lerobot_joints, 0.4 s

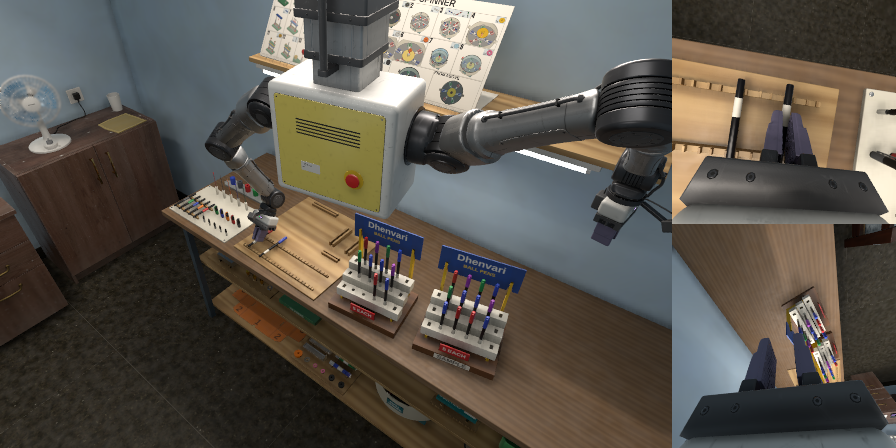R joints 38 137 -77 128 107 -48 -82, 130 -590 533, 0 0 -100, -94 33 0, 24. L joints 22 54 -86 70 71 -63 12, 176 479 53, -55 12 -83, 21 98 0, 8. Torso joints 654. Base. Camera -807 -414 1171, 68 37 -63, 48 -88 -1
{"right_j1.pos": 37.6, "right_j2.pos": 136.8, "right_j3.pos": -77.4, "right_j4.pos": 127.6, "right_j5.pos": 107.0, "right_j6.pos": -48.1, "right_j7.pos": -82.3, "right_grip.pos": 26, "left_j1.pos": 22.1, "left_j2.pos": 54.0, "left_j3.pos": -86.5, "left_j4.pos": 70.3, "left_j5.pos": 71.3, "left_j6.pos": -63.0, "left_j7.pos": 12.2, "left_grip.pos": 9, "t1.pos": 654.2, "forward.pos": 0.0, "left.pos": 0.0, "turn_left.pos": 0.0}

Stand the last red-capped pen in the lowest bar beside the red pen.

{"right_j1.pos": 37.6, "right_j2.pos": 136.8, "right_j3.pos": -77.4, "right_j4.pos": 127.6, "right_j5.pos": 107.0, "right_j6.pos": -48.1, "right_j7.pos": -82.2, "right_grip.pos": 26, "left_j1.pos": 17.0, "left_j2.pos": 61.1, "left_j3.pos": -86.2, "left_j4.pos": 95.5, "left_j5.pos": 52.6, "left_j6.pos": -55.3, "left_j7.pos": 35.6, "left_grip.pos": 6, "t1.pos": 654.3, "forward.pos": 0.0, "left.pos": 0.0, "turn_left.pos": 0.0}
